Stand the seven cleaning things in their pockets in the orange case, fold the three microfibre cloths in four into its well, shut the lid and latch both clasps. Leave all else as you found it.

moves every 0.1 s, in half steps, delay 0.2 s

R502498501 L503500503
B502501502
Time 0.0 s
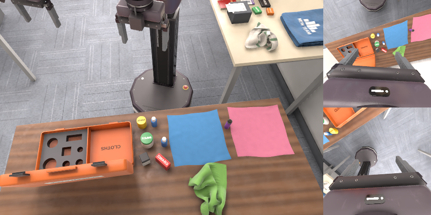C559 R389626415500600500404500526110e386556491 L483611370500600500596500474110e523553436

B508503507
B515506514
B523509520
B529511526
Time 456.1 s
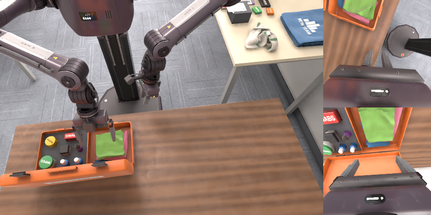C559 R434691326505592460599500512110e366595373 L475693374476597491463500593026e548598421

R475452478496500499500
R467442472494500500500
R464436466494500500500
R463436464494500500500
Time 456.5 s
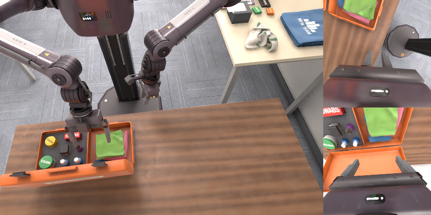C559 R429681321505590457599500512110e361591375 L475693374476597491463500593026e548598421

R463436464494500500500
R466438466494500500500
R471448464496500499500
R477464461496500499500e498488507
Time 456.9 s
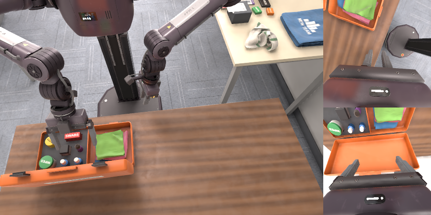C559 R422667313506588453599500512110e354586379 L475693374476597491463500593026e548598421

R484480457
R490492455
R494498456498500501500
R493500458
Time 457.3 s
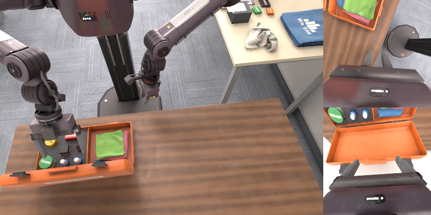C559 R418662303506587452599500513110e355585379 L475693374476597491463500593026e548598421

R493498467498500499500
R494496479
R497498490
hold
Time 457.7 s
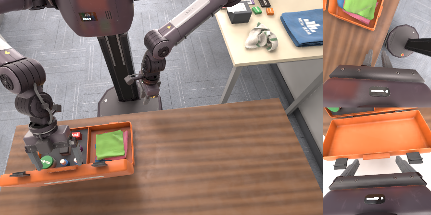C559 R417662295507587451599500513110e358587378 L475693374476597491463500593026e548598421

hold
hold
R498508501498500501496
R498518499498500501492
R497524497
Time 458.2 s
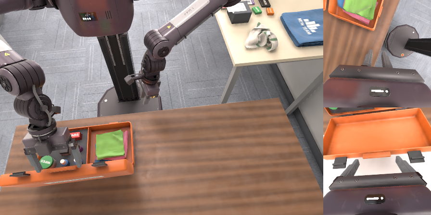C559 R417662294507586450599500513110e358587378 L475693374476597491463500593026e548598421

R499522496
R498512499
hold
R499498502
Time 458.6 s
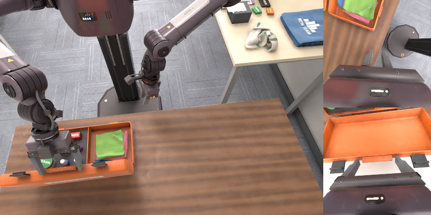C559 R417668293506586450599500513102e358589377 L475693374476597491463500593026e548598421

hold
hold
hold
R499498502500500500495
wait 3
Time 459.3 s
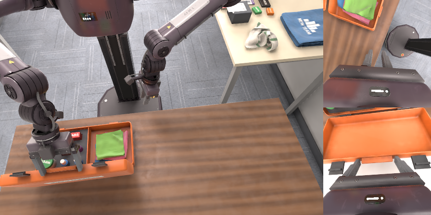C559 R417668293506586450599500513102e359589377 L475693374476597491463500593026e548598421

R497498503500500500495
R497498503500500500495
R499500502500500500495
R499500502500500500495
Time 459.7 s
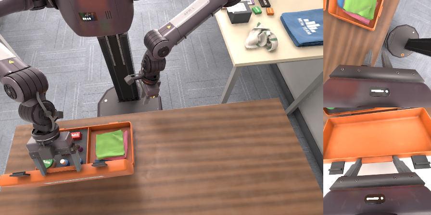C559 R417667293506586450599500513092e359589377 L475693374476597491463500593026e548598421

hold
R499498502500500500495
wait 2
R498498507
R495496514
R496496524499500498500
R494494533498500499500
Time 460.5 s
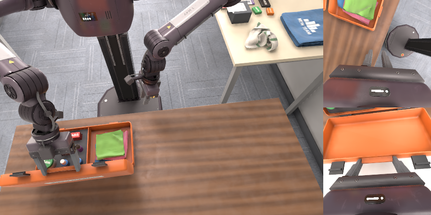C559 R417667293506586450599500513090e358589377 L475693374476597491463500593026e548598421

R494494539498500499500
R493496543498500499500
R492498548496500499500e476492511
R492500552496500499500e477490513
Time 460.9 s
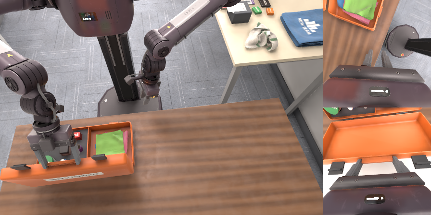C559 R416666300507585447599500513090e352588379 L475693374476597491463500593026e548598421

R492502552498500499500
R492504552498500499500
R491506550496500499500
R493508550496500499500
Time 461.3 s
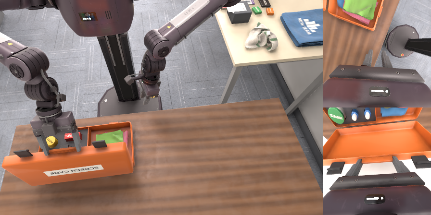C559 R415667311507583444599500513090e345586382 L475693375476597491463500593026e548598421

R493512550496500499500
R493514550496500499500
R493516550496500499500
R492518548496500499500e492502502
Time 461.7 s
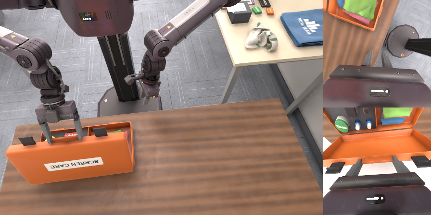C559 R413669322508580440599500513090e341587384 L475693374476597491463500593026e548598421

R492520548496500499500e496502501
R492522546496500499500
R493524541496500499500
R494522537496500499500
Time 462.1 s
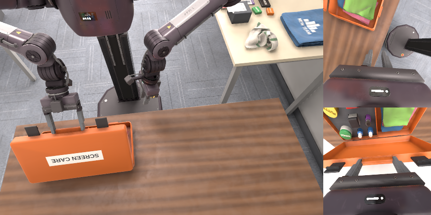C559 R412674332508577437599500513090e339587385 L475693374476597491463500593026e548598421

R494520531
R496516524498500499500
hold
R498500507
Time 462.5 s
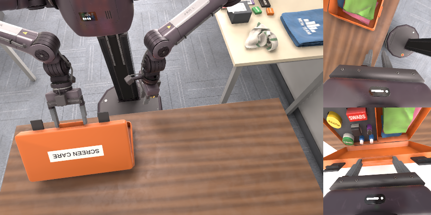C559 R411679339509575435599500513090e340590384 L475693374476597491463500593026e548598421

hold
R499498502
R499500504
R497506511
R497512518498500501500
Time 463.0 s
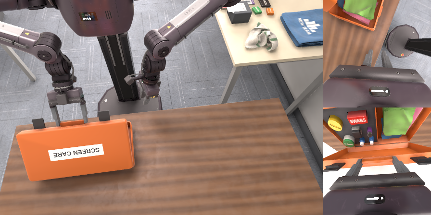C559 R411679340509575434599500513090e340590383 L475693374476597491463500593026e548598421

R494520524498502499500
R494528531498502499500
R494534533496500499500e519512486
R495538535496500499500e524518483
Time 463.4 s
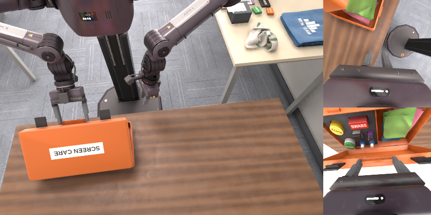C559 R410684345509573433599500513090e341592382 L475693374476597491463500593026e548598421

R494540533496502499500
R496540530496500499500
R495540528494500500500
R497542526494500500500
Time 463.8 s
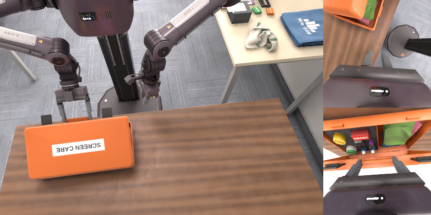C559 R409693351509570430599500513090e347597378 L475693374476597491463500593026e548598421

R496540522496500499500
R497538519498500499500
R498534517498502499500e520528490
R498530515498502499500
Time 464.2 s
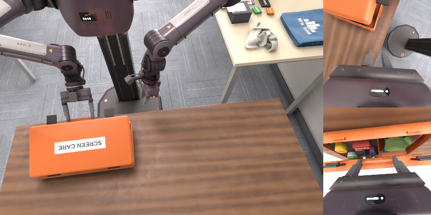C559 R409703355510567427599500513090e351606374 L475693374476597491463500593026e548598421

R499526513498500499500
R499524511498500501500
R498518509498502501500
R498514509
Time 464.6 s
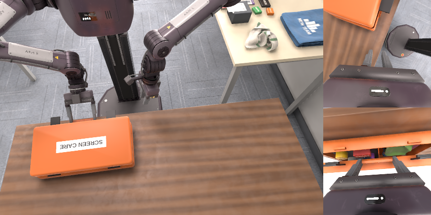C559 R409709357510565425599500513090e356610373 L475693374476597491463500593026e548598421

R498508507
hold
hold
hold
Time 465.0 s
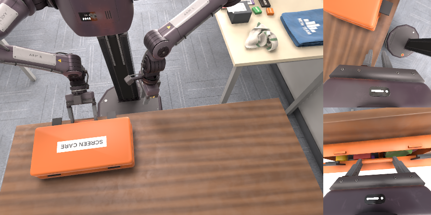C559 R409712357510564424599500513090e357612372 L475693374476597491463500593026e548598421

hold
R500502506
R500504508500502500500
R498506509
R498506509
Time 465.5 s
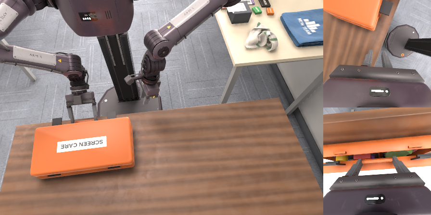C559 R409712357510564424599500513090e357613372 L475693374476597491463500593026e548598421

R498506509
R498506509500502500500
R498506507
R498508507
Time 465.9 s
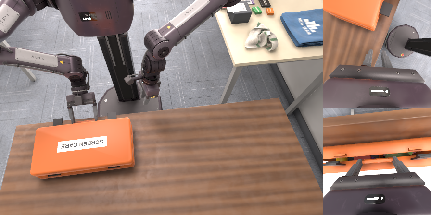C559 R409714358510564424599500513090e358614372 L475693374476597491463500593026e548598421

R500508506
R500506506500502500500
R500506506
R498508507
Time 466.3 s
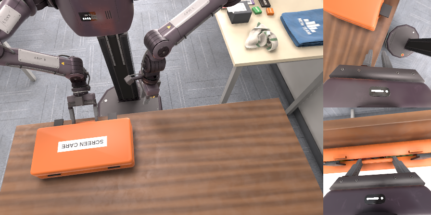C559 R409716358510563423599500513090e360615372 L475693374476597491463500593026e548598421

R498506507
R501498504500500500500
R499498504
hold
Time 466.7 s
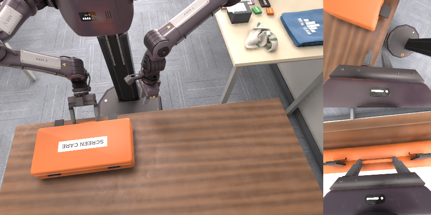C559 R409717358510562422599500513090e361615371 L475693374476597491463500593026e548598421

hold
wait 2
R499498504502500499513
R500498506
hold
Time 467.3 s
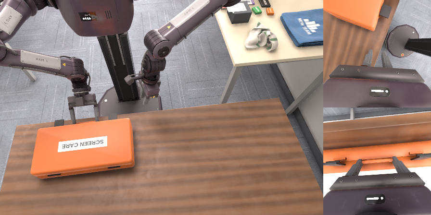C559 R409717358510562422599500513090e361615371 L475693374476597491463500593026e548598421

hold
hold
hold
hold
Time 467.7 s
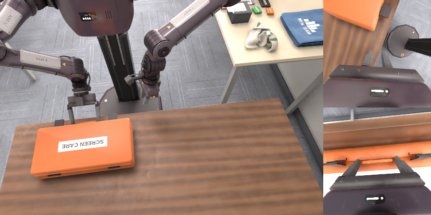C559 R408717359510563423599500513103e361615371 L475693374476597491463500593026e548598421

hold
hold
R499486511 L486498485
R498474521 L472498466
R497468528 L462500452
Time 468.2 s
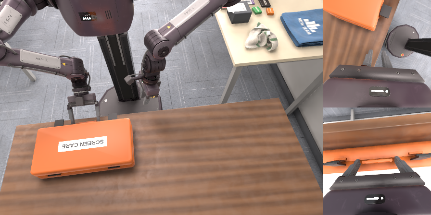C559 R409716359510563423599500513103e359616372 L475693374476597491463500593026e547597419

R501466527502500499495 L456500446499500498496
R514472519 L448502448501500496500
R528478511504500501500 L439506452502500493493
R536482509e452604567 L438508455504500491500
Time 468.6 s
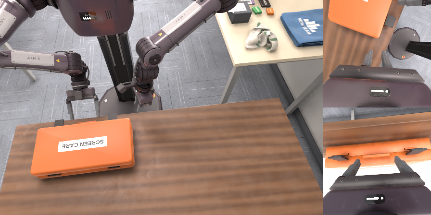C559 R409709364510564424599499513103e342631379 L466693363477597491463500593026e536596407

R537482506504500501500e471598568 L438506455503500489496
R539480506506500500495e491596567 L436506455503500489500
R539482506506500498500e509586562 L438506455504500491497
R541482505504500499495 L438508455502500491500
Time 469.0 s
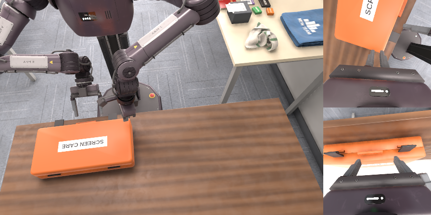C559 R416706364508568427599501512093e334655396 L452695352485599494463500593015e517596393

R539484506504500501500 L441510458502500491496
R541492507502500499495 L442512464
R545500506 L445516474499500498500
R549504505500498500495 L446518478
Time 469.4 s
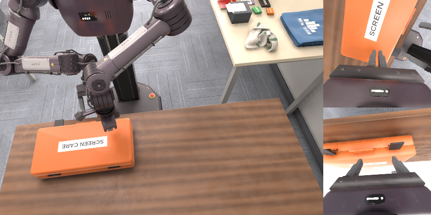C559 R424704365508571430599500512083e340671408 L438698342491600497463500593007e496599386

R550508507 L449520479500500500493
R539514508500500500495 L458524483
R529520507 L472526489
R516524504500500500495 L486526495
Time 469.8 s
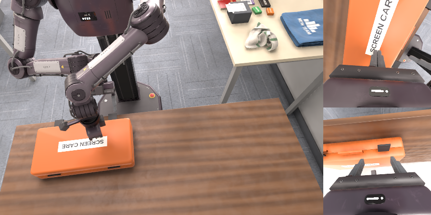C559 R434706366509571430599500512073e349674405 L426702336492600498463499593000e482605385

R507524502 L498524501
R502514501500500500495
R501504502 L503502503
R501500504500500500495
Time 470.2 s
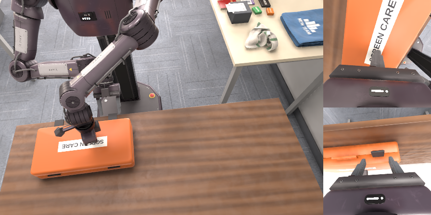C559 R437711367508571430599500512063e351670400 L423708335492600498463499593000e479608384

R501498504 L501498504
R501498502500500500495
R501498502
R502498501500500500495
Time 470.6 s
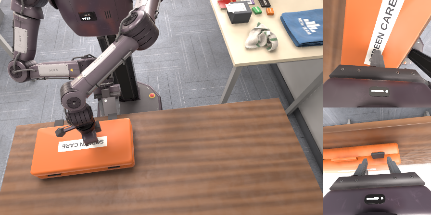C559 R437711367508571430599500512053e351670399 L423708335492600497463500593000e479608384

hold
R502498501500500500495 L503498503
hold
R501498504500500500495
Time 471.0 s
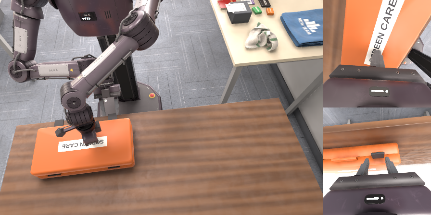C559 R437711367508571430599500512043e351670399 L423708335492600497463500593000e479608384

hold
R501498502498500501495
hold
R502498501500500500495
